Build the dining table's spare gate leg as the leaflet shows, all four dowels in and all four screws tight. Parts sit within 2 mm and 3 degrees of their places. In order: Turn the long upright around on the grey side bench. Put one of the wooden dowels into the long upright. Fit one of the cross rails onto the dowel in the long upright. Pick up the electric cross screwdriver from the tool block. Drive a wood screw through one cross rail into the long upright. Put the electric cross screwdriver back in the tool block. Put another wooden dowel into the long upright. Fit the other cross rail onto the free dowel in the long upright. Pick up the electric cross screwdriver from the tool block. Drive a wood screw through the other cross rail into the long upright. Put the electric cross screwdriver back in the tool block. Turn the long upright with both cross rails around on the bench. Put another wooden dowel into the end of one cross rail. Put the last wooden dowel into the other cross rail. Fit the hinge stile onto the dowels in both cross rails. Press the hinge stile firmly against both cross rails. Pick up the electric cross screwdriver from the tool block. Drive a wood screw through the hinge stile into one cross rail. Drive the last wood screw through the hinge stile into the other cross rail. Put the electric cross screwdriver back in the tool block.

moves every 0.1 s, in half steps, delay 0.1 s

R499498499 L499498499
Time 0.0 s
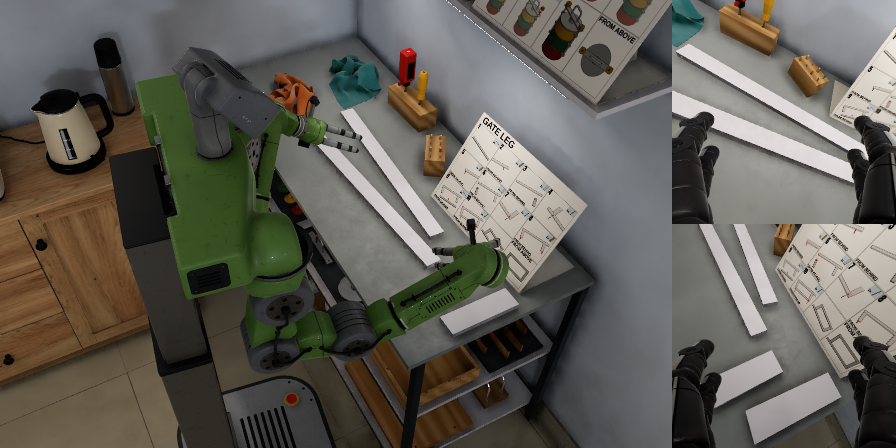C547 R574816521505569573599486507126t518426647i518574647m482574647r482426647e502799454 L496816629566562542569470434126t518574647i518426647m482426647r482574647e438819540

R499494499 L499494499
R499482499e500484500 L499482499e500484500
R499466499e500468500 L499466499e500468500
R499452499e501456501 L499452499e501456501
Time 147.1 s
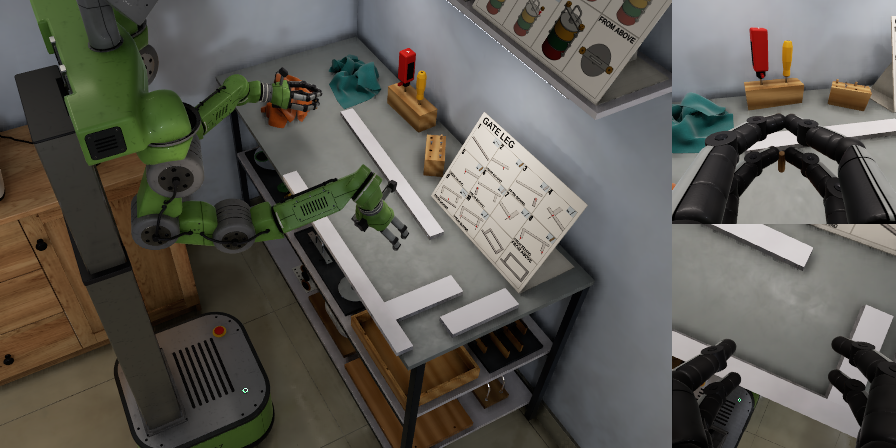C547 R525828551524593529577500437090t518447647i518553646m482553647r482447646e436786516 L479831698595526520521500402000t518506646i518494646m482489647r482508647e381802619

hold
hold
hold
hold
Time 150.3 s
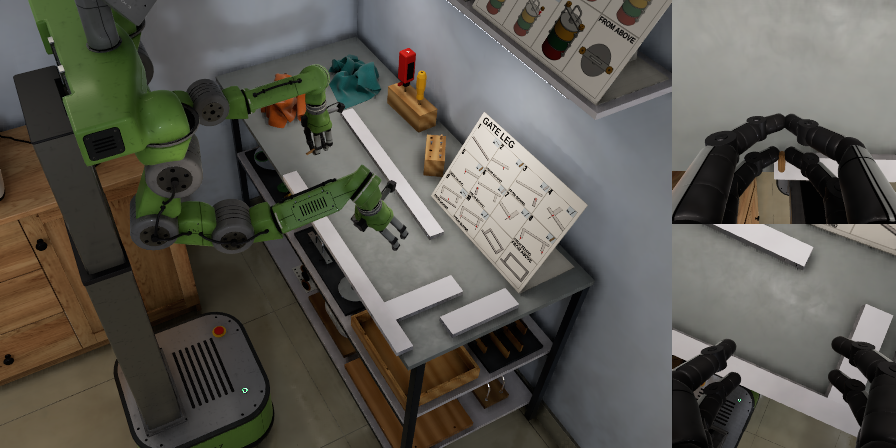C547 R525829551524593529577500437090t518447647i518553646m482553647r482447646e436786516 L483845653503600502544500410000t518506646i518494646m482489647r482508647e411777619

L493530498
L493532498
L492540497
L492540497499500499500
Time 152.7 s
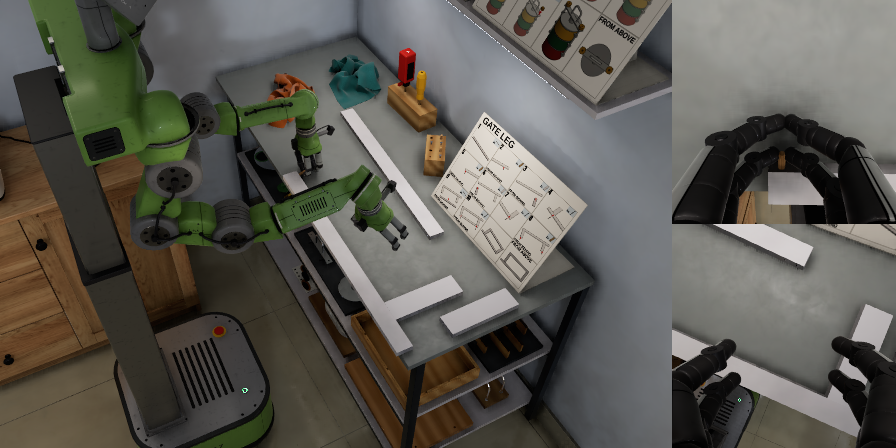C547 R525829551524593529577500437090t518447647i518553646m482553647r482447646e436786516 L475863649503600501544500410000t518506646i518494646m482489647r482508647e404785616

hold
hold
hold
Lt500500499i500501498m500505497r500496497
Lt500507500i500493500m500498499r500504499
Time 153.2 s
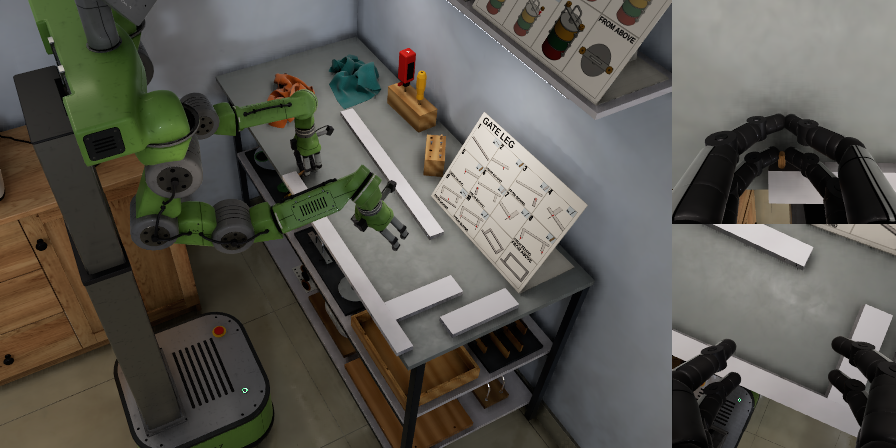C547 R525829551524593529577500437090t518447647i518553646m482553647r482447646e436786516 L474863649503600501544500410000t518507646i518494646m482489647r482508647e403785616

Lt500512501i500488501m500493500r500510500
Li500488501m500492500r500511500
Li500492501
Lm500497500r500504500
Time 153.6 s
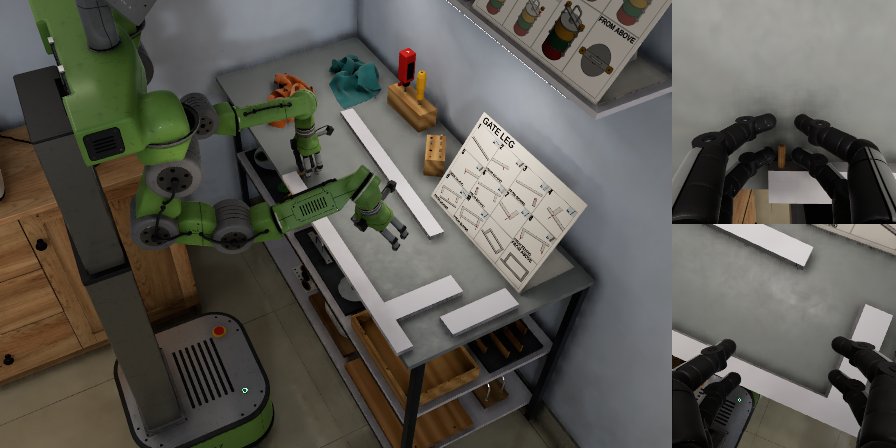C547 R525829551524593529577500437090t518447647i518553646m482553647r482447646e436786516 L474863649503600501544500410018t518518647i518483646m482483646r482517646e403785616

Lr500501500
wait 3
L500488500
L499476501500502500500t500503500i500497500m500497500r500502500
L494468500500514500500t500509500i500491500m500492500r500508500
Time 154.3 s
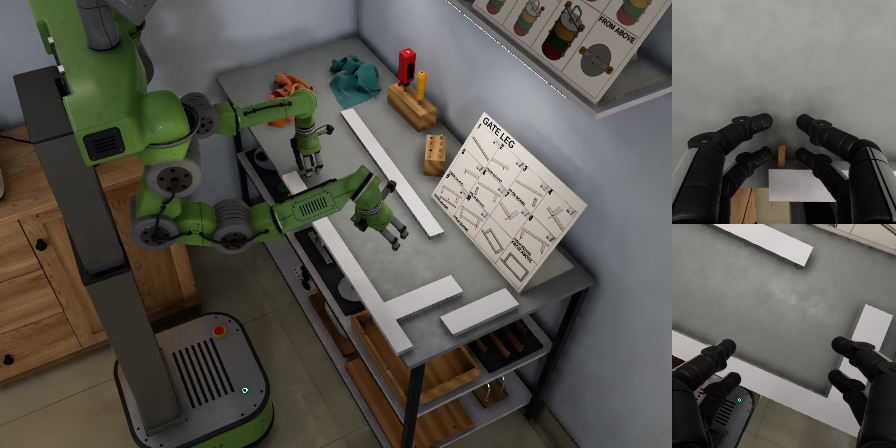C547 R525829551524593529577500437090t518447647i518553646m482553647r482447646e436786516 L474861649503600501543500410022t518519647i518481647m482481646r482520646e403784616

L490468498500528500500t500514500i500486500m500486500r500513500
L485474498500544500500t500517500i500483500m500483500r500517500
L479486498501558501500t500517500i500482500m500482500r500518500
Re503498500 L476494498500568503500t500517500i500481500m500481500r500519500e486514497
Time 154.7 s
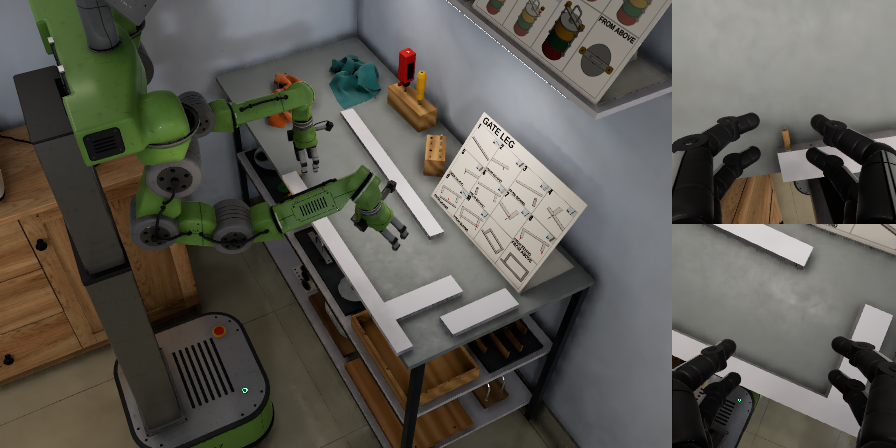C547 R525829551524593529577500437090t518447647i518553646m482553647r482447646e436786516 L472856649503600501515500401058t518538647i518464647m482463647r482536647e400784615

L479498498500572503500t500516500i500482500m500483500r500518500
L477500499500574503500m500488500
L479500498501574501500
L476502498501574501500
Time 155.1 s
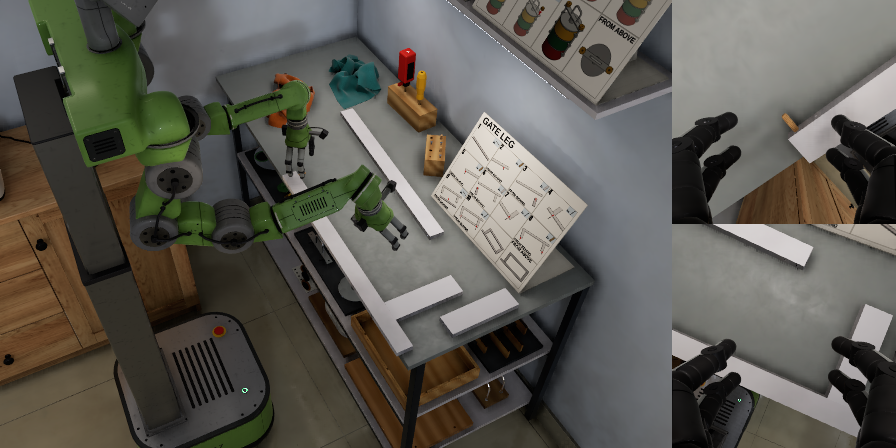C547 R525829551524593529577500437090t518447647i518553646m482553647r482447646e436786516 L467856648502600500462500407091t518553647i518447647m482447647r482553647e397787614

L476500498501572501500
L476500498500572503500
L479500498500568503500
L483500499500558503500
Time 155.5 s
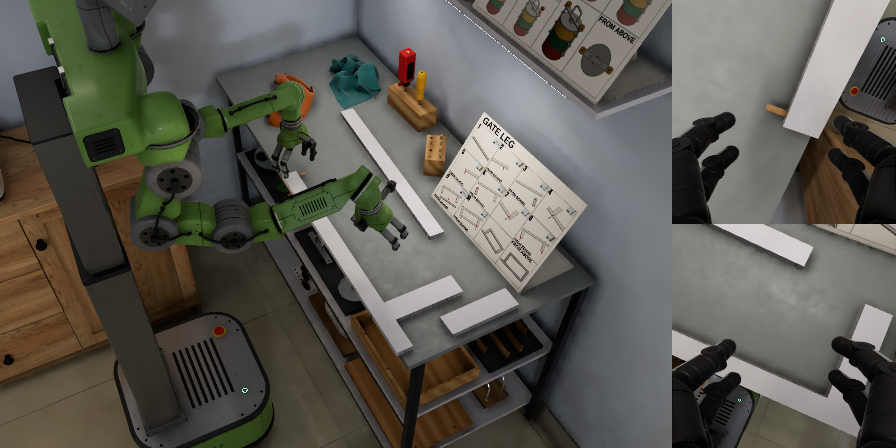C547 R525829551524593529577500437090t518447647i518553646m482553647r482447646e436786516 L463856648501600500425500434092t518554647i518446647m482446647r482554647e394788613

L486498500500544500500
L490500498500524500500
L496500498
hold
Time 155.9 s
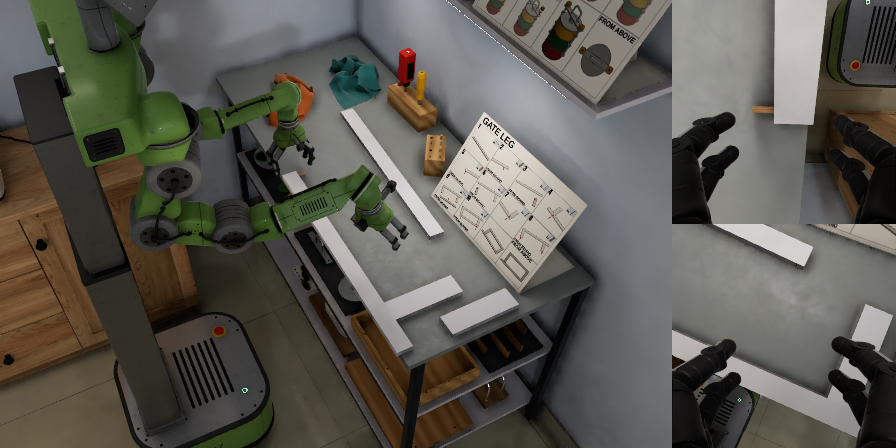C547 R525829551524593529577500437090t518447647i518553646m482553647r482447646e436786516 L461856648500600500410500456092t518554647i518446647m482446647r482554647e393790612

hold
L500508500
L500516500
L499522499
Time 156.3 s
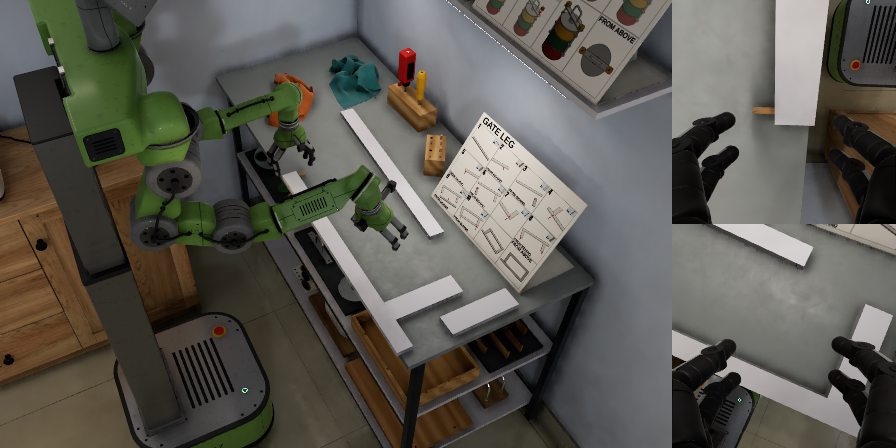C547 R525829551524593529577500437090t518447647i518553646m482553647r482447646e436786516 L461858648500600500410500456092t518554647i518446647m482446647r482554647e393790612

L497526500
L499526501501502499500
L500522500
L499516499
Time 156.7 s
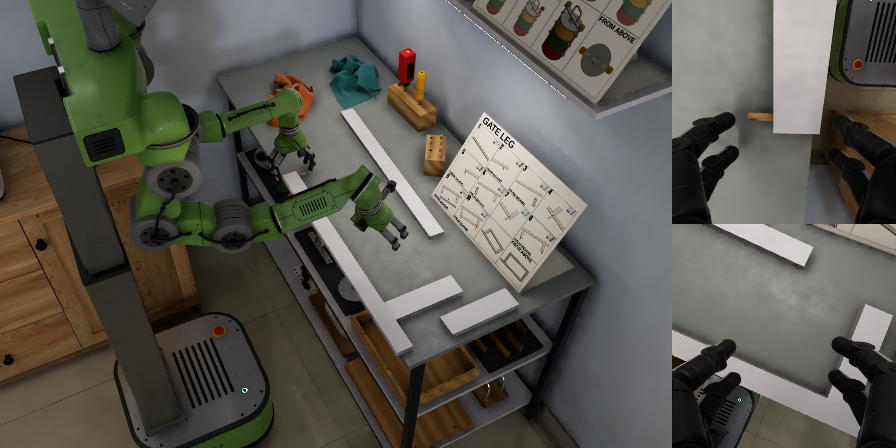C547 R525829551524593529577500437090t518447647i518553646m482553647r482447646e436786516 L461863648500600500410500456092t518554647i518446647m482446647r482554647e393792612

L499510499
L497504500
hold
L497500500
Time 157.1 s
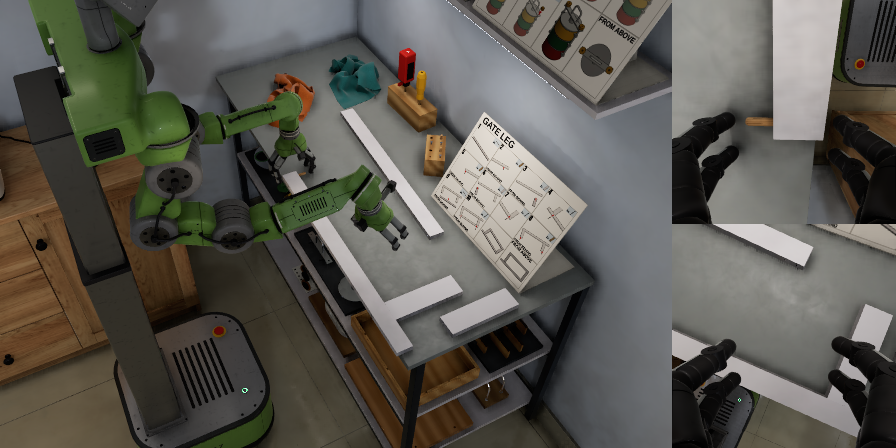C547 R525829551524593529577500437090t518447647i518553646m482553647r482447646e436786516 L461865648500600500410500456092t518554647i518446647m482446647r482554647e393793612

Lt500496500i500502500m500503500r500497500
Lt500490500i500508500m500508500r500491500
Lt500488500i500512500m500512500r500488500
Li500512500m500512500r500488500
Lt500495500i500512500m500512500r500488500
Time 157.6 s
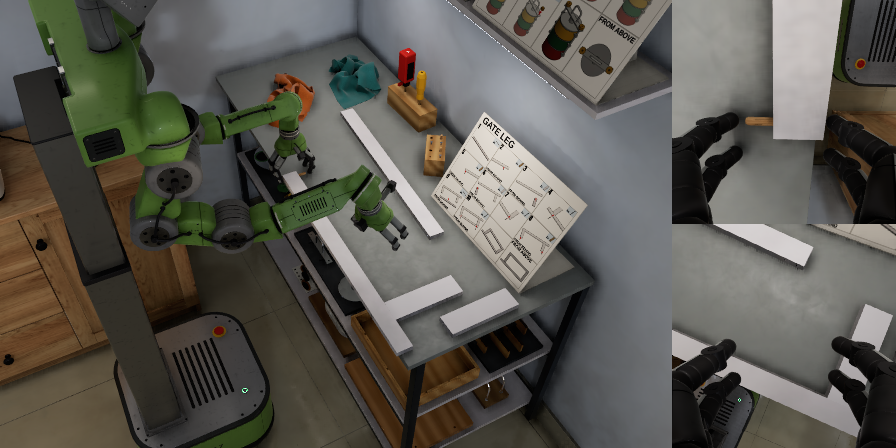C547 R525829551524593529577500437090t518447647i518553646m482553647r482447646e436786516 L461865648500600500410501456074t518544647i518454647m482454647r482545647e393793612

Lt500509500i500512500m500512500r500488500
Li500499500m500512500r500488500
Li500498500m500512500r500489500
Lt500492500i500508499m500506499r500492499
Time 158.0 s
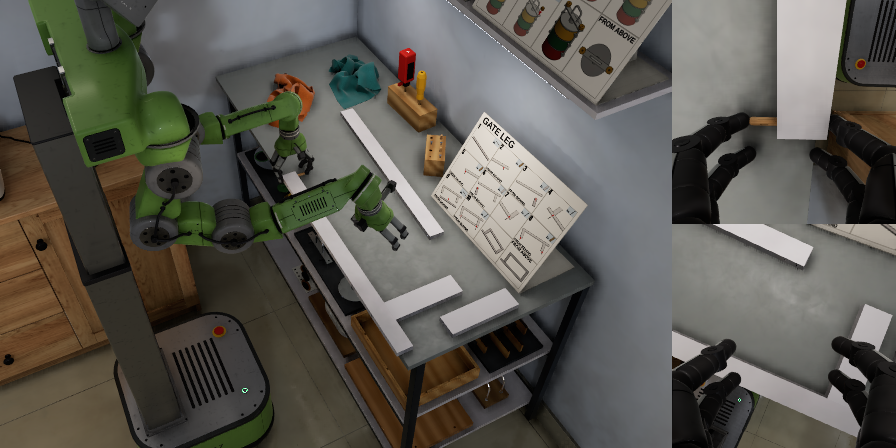C547 R525829551524593529577500437090t518447647i518553646m482553647r482447646e436786516 L461865648501600500410501456073t518549647i518460647m482466647r482534647e393793612

Lm500504499
L501500501500500500500t500491499m500501499r500494498
Li500508499m500501499r500493498
Lt500493499i500510499m500502499r500491498
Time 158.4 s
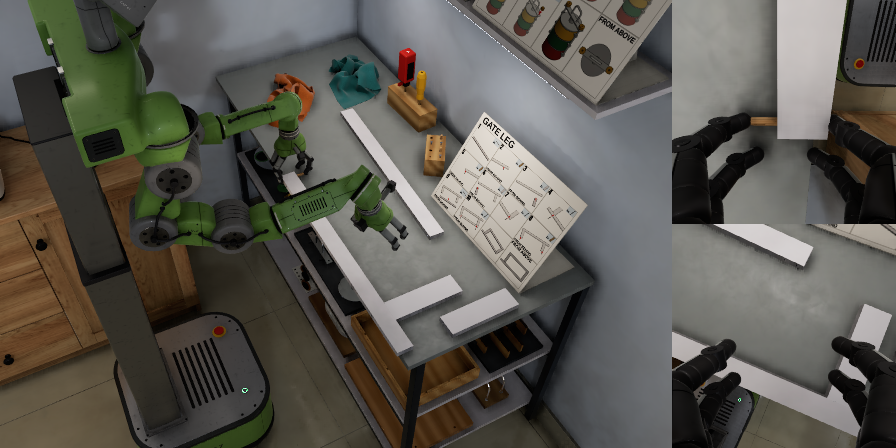C547 R525829551524593529577500437090t518447647i518553646m482553647r482447646e436786516 L461865648500600500410500456068t518546647i518462646m482473646r482532647e393793612

L500500500t500489499i500514498m500507498r500488497
Lt500487499i500515498m500508498r500491498
Lt500485499i500517498m500508499r500492499
Lt500485499i500519497m500507499r500494499
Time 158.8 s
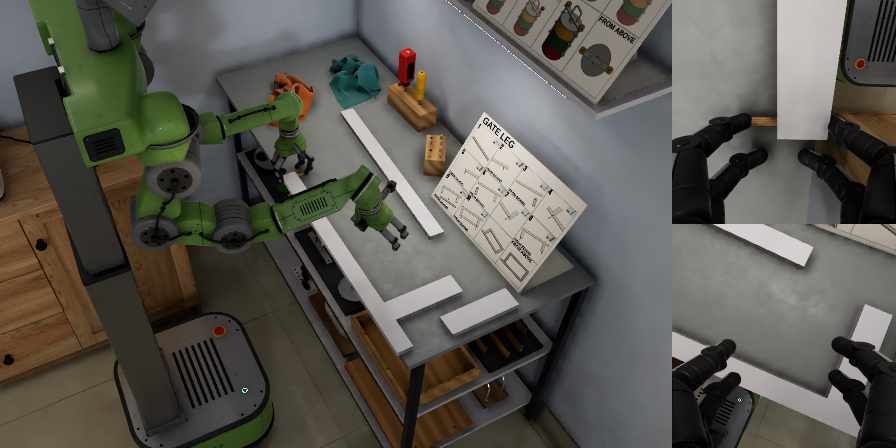C547 R525829551524593529577500437090t518447647i518553646m482553647r482447646e436786516 L461865648500600500410500456066t518545646i518462646m482478644r482521644e393793612

Lt500485499i500521497m500506499r500494499
Lt500485498i500523495m500505498r500495498
Lt500484498i500524495m500504498r500495498
Lt500483498i500526495m500504499r500496499
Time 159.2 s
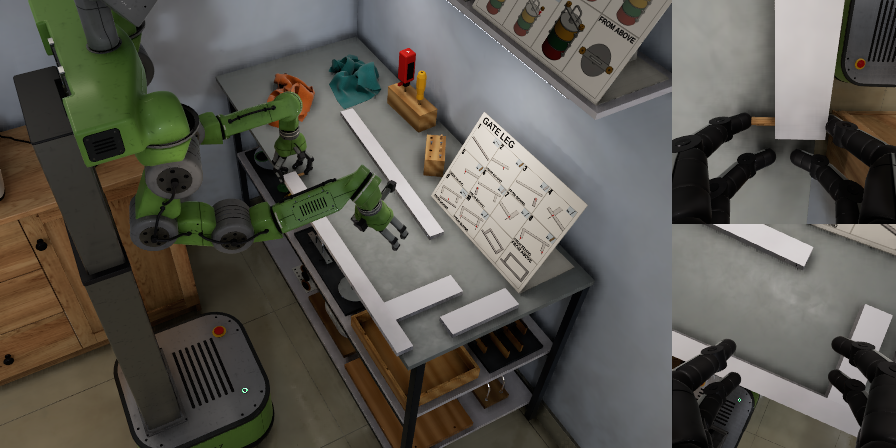C547 R525829551524593529577500437090t518447647i518553646m482553647r482447646e436786516 L461865648500600500410500456064t518543647i518462646m482486642r482513642e393793612

Lt500483498i500527494m500504499r500496499
Lt500482498i500528494m500504499r500496499
Lt500481497i500529493m500504498r500496498
Lt500480496i500530492m500504498r500496498
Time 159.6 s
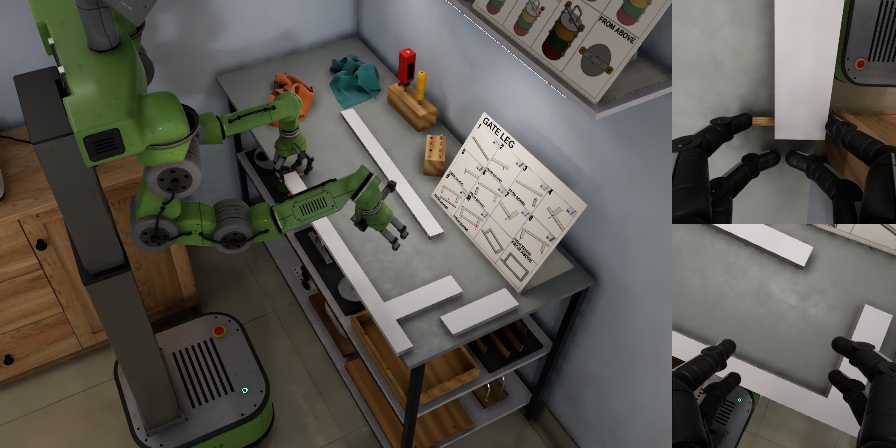C547 R525829551524593529577500437090t518447647i518553646m482553647r482447646e436786516 L461865648500600500410500456063t518542647i518463646m482490641r482509641e393793612

Lt500479496i500531491m500504498r500496498
Lt500478496i500532491m500504499
Lt500478496i500534490m500504498r500496498
Lt500477496i500535490m500505498r500495498
Lt500476495i500536489m500506497r500494497
Lt500475495i500537488m500507497r500493497
Lt500474494i500538487m500508496r500492496
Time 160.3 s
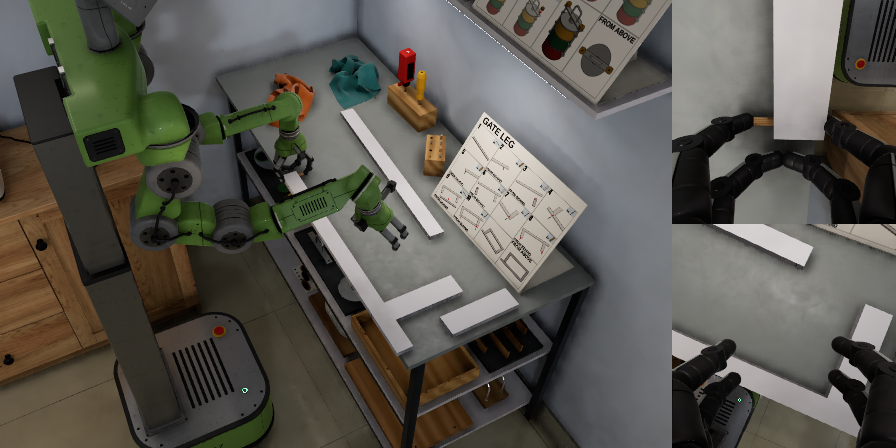C547 R525829551524593529577500437090t518447647i518553646m482553647r482447646e436786516 L461865648500600500410500456060t518541646i518465646m482494639r482505639e393793612

Lt500473494i500538487m500509496r500491496
Lt500472494i500539486m500510495r500490495
Lt500471493i500541485m500511494r500489494
Li500542484m500512494r500488494
Lt500470493i500543483m500513493r500487493
Lt500470492i500544482m500514492r500486492
Lt500469492i500545482m500515492
Lt501468491i500546481m500516491r500485491
Lt501467491i500546480r500484490
Lt500466490i500547479m500517490r500483489
Lt500465490i500548478m500518489r500482489
